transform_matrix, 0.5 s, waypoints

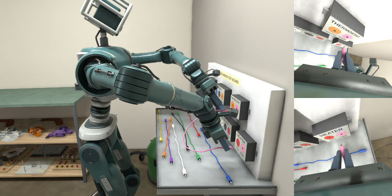R 529 -295 103, 50 11 -86, -1 -99 -14, 11. L 531 -213 228, 52 -39 -76, 0 -89 46, 11. Base. Camera 263 -964 507, -4 96 -29, 100 3 -4
right matrix: 0.864 -0.010 0.504 0.529 -0.078 -0.990 0.114 -0.295 0.498 -0.138 -0.856 0.103; gripper: 0.011
left matrix: 0.854 -0.001 0.520 0.531 0.239 -0.887 -0.395 -0.213 0.462 0.461 -0.758 0.228; gripper: 0.011
base: 0.000 0.000 0.000

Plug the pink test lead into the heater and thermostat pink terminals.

right matrix: 0.864 -0.011 0.504 0.551 -0.079 -0.990 0.114 -0.301 0.498 -0.138 -0.856 0.105; gripper: 0.000
left matrix: 0.858 0.005 0.513 0.552 0.243 -0.885 -0.398 -0.212 0.452 0.466 -0.761 0.233; gripper: 0.000
